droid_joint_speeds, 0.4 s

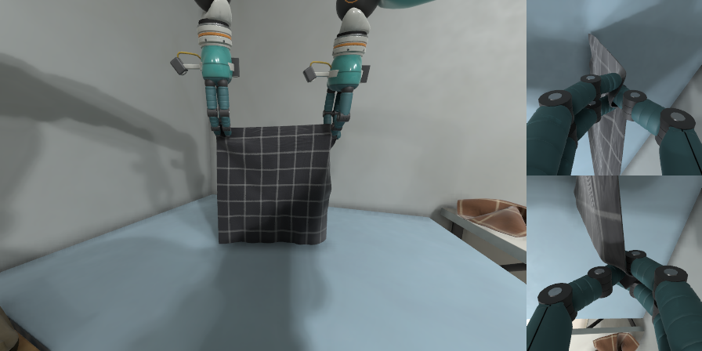R joints 125 67 -84 90 97 -84 56, 597 -209 240, 29 -1 -96, 95 -10 29, 0, tips 0 2 142, 12 1 146, -12 5 148. L joints 136 45 -96 79 -74 77 59, 599 47 244, 29 -1 -96, 96 -1 29, 0, tips 0 4 145, 12 -2 146, -12 -3 148. Torso joints 424. Base. Head -5 8. Camera 194 -8 197, 99 -9 -14, -9 -100 0

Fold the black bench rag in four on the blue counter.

[-0.02, 0.12, -0.07, 0.28, 0.11, 0.02, 0.13, 1.00, 0.000, 0.000, 0.000, 0.000, 0.000, 0.000, 0.000, 0.000, 0.000, -0.04, 0.10, 0.01, 0.31, 0.05, -0.03, 0.18, 1.00, 0.000, 0.000, 0.000, 0.000, 0.000, 0.000, 0.000, 0.000, 0.000, 0.002, 0.000, 0.000, 0.000, 0.00, 0.00]
